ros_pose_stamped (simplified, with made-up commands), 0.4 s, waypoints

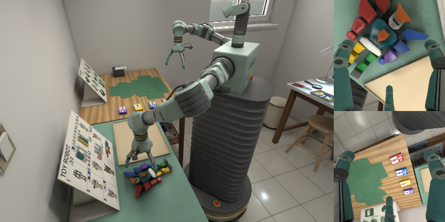R 441 -101 310, 0 0 -100, 0 100 0, 142, tips 0 -82 147, 71 41 147, -71 41 147. L 217 586 63, 0 0 -100, 64 77 0, 142, tips 0 83 146, 72 -41 147, -72 -41 146. Base. Camera -230 1049 748, 47 -70 -54, -83 -55 -1
right_pose: {position: {x: 0.4412, y: -0.1015, z: 0.3097}, orientation: {x: -0.001, y: -1.000, z: 0.000, w: 0.002}}
right_gripper: {position: 0.1421}
right_thumb: {thumb_x: 0.0000, thumb_y: -0.0818, thumb_z: 0.1467}
right_index: {index_x: 0.0707, index_y: 0.0408, index_z: 0.1467}
right_middle: {middle_x: -0.0707, middle_y: 0.0408, middle_z: 0.1467}
left_pose: {position: {x: 0.2168, y: 0.5861, z: 0.0631}, orientation: {x: -0.338, y: -0.941, z: 0.001, w: 0.001}}
left_gripper: {position: 0.1421}
left_thumb: {thumb_x: 0.0000, thumb_y: 0.0827, thumb_z: 0.1462}
left_index: {index_x: 0.0715, index_y: -0.0414, index_z: 0.1466}
left_middle: {middle_x: -0.0715, middle_y: -0.0411, middle_z: 0.1464}
base: {forward: 0.0000, left: 0.0000, turn_left: 0.000}

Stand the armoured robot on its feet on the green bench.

right_pose: {position: {x: 0.4409, y: -0.1013, z: 0.3099}, orientation: {x: -0.001, y: -1.000, z: 0.001, w: 0.002}}
left_pose: {position: {x: 0.1823, y: 0.6216, z: 0.0646}, orientation: {x: -0.227, y: -0.974, z: 0.000, w: -0.003}}
left_thumb: {thumb_x: 0.0000, thumb_y: 0.0816, thumb_z: 0.1463}
left_index: {index_x: 0.0705, index_y: -0.0414, index_z: 0.1466}
left_middle: {middle_x: -0.0706, middle_y: -0.0412, middle_z: 0.1464}
